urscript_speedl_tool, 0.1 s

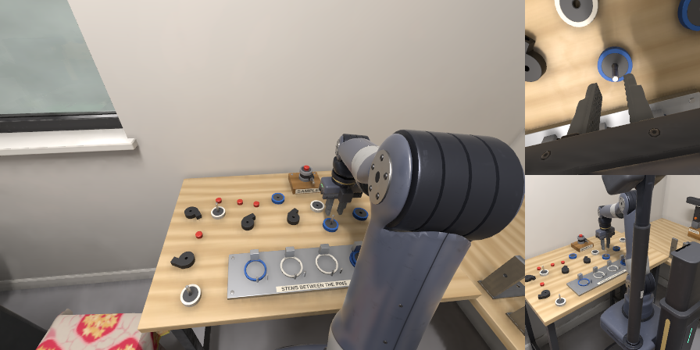R 224 504 460, 0 100 -1, 100 0 8, 28. Base. Camera 584, 0 62 79, 100 0 0

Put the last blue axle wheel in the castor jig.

speedl(in_tool([0.000, 0.000, 0.000, 0.00, 0.00, 0.00]), a=5)
rq_move(190)
set_base([0.000, 0.000, 0.00])
